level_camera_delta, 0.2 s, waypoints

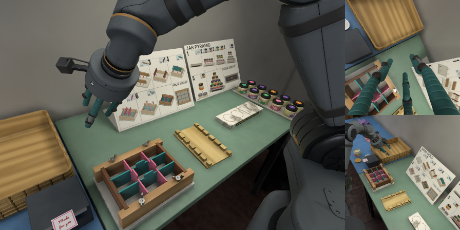R -188 314 442, -45 83 34, -69 -56 46, 60. Base. Camera 539, 5 57 82, 100 -8 0

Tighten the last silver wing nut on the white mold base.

R499498501501497500500
